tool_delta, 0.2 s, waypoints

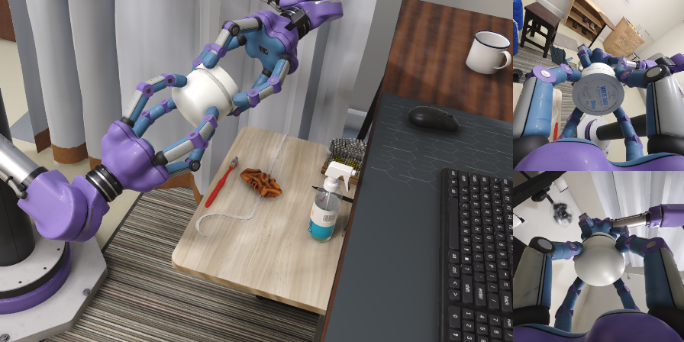R -54 570 811, 66 -34 67, -48 -88 2, 86, tips 0 -51 178, 54 0 178, 0 54 178, -51 0 178. L -11 546 857, -66 32 -68, -28 -94 -17, 91, tips 0 55 179, 55 -1 178, 0 -56 179, -54 0 178. Camera 849, 6 65 76, 100 -10 0

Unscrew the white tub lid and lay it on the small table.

R499500500500500499485t500526490i462502486m505463485r534499487 L499499499500501497486t500474491i465502487m499537486r535500487
